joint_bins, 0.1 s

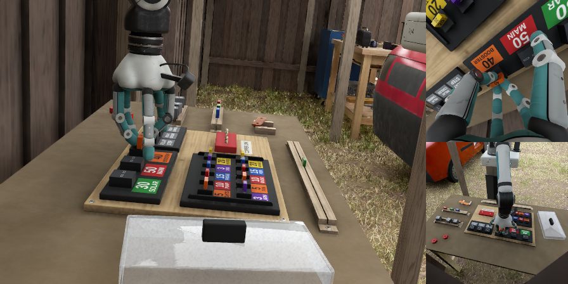R joints -15 62 70 -1 47 18, 699 163 916, 1 -2 -100, 100 -4 1, 7, tips 0 -12 145, 89 -29 145, 7 10 147, -6 10 147, -88 -29 145. Torso joints 813. Base. Camera 592 1028 1153, -3 -96 -26, -100 0 8

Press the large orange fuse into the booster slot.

128 128 128 128 128 128 10 128 127 128 128 128 128 128 129 128 128 129 128 128 128 128 128 128 128 128
